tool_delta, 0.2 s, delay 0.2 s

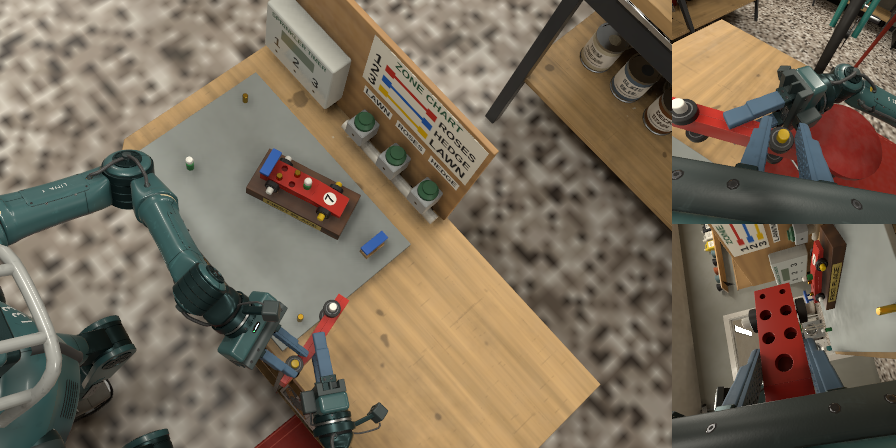R 124 1248 230, -20 0 98, -1 100 0, 44. L 81 1194 190, 72 57 -40, -47 -2 -88, 27. Base. Camera 1420, 12 94 33, 99 -12 0

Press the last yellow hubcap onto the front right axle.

R500499500500500500490 L498494473502499499500 B500500500
